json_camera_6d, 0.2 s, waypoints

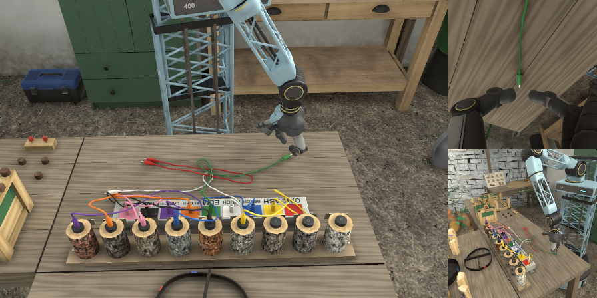R 216 -10 1316, 9 63 77, -53 -62 57, 22, tips 0 -24 158, 30 125 157, 0 22 160, -30 123 158. Camera 1751, -1 -73 -69
{"arm": {"position": [0.216, -0.010, 1.316], "rotation": [-0.843, 0.460, -0.280, -0.531, -0.623, 0.575], "gripper": 0.022, "thumb": [0.000, -0.024, 0.158], "index": [0.030, 0.125, 0.157], "middle": [0.000, 0.022, 0.160], "ring": [-0.030, 0.123, 0.158]}}

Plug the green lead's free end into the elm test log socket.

{"arm": {"position": [0.214, -0.003, 1.320], "rotation": [-0.842, 0.461, -0.279, -0.531, -0.623, 0.575], "gripper": 0.022, "thumb": [0.000, -0.023, 0.158], "index": [0.030, 0.125, 0.157], "middle": [0.000, 0.022, 0.160], "ring": [-0.030, 0.125, 0.156]}}
